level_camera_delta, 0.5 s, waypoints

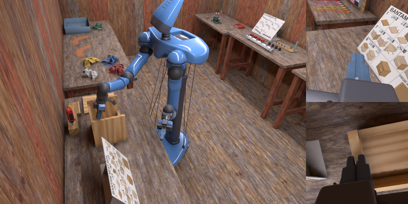R -358 1018 1195, -24 97 -9, -33 0 94, 6. L 70 1024 1003, -23 27 -94, -97 0 23, 0. Base. Camera 1300, 1 60 80, 100 -2 0

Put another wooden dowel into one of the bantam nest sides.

R500509500500500500494 L499500500500500500501 B500500500
